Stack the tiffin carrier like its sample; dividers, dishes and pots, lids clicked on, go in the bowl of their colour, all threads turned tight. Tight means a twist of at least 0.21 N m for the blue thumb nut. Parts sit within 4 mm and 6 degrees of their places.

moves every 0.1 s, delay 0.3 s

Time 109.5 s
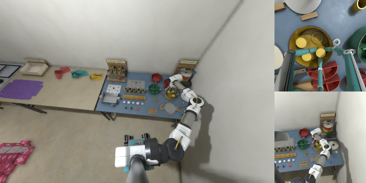C559 R605766409498600501435498576037t500477698i522513699m479513699e609664320 E496559

R499496498
R500493498e498496502
R500490498m500500499
R500487498t500497500i499500500m500500501
R499486498t500496501i500499500m499500501
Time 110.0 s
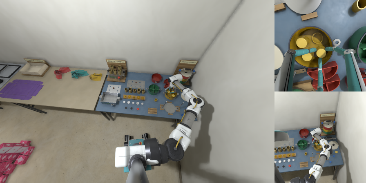C559 R605765409498600501435498576039t500477698i524514699m477514699e610664320 E496559

R499485498
R499486498t500498501
R499488498
R499491499i500501500
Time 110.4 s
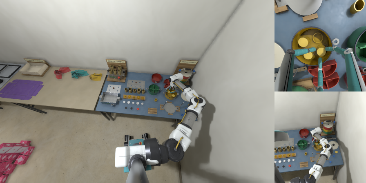C559 R605761409498600501435498576042t500473699i524514699m476514699e610661319 E496559

hold
hold
hold
R506495493t500497500i503501500m497502500
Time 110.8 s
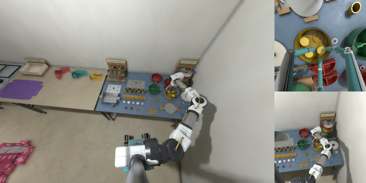C559 R605758409498600501435498576043t500472700i524514699m476514699e611660319 E496559

R516491486500500499500
R530486476
R541483468500500499500
R548483463500500499500
R552485460e529492465
